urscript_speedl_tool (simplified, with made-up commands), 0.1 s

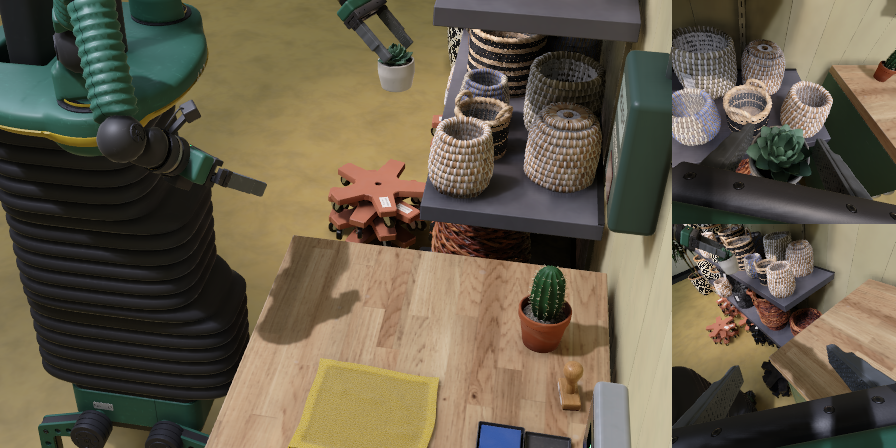R -174 891 1413, 56 61 57, 72 -2 -69, 110. L 134 933 2010, 64 62 -46, -58 0 -81, 77. Base. Camera 1154, 0 57 82, 100 0 0

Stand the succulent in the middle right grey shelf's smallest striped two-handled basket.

right: speedl(in_tool([0.000, 0.000, 0.000, 0.00, 0.00, 0.00]), a=5)
right: rq_move(0)
left: speedl(in_tool([0.000, 0.000, 0.000, 0.00, 0.00, 0.00]), a=5)
left: rq_move(83)
set_base([0.000, 0.000, 0.00])
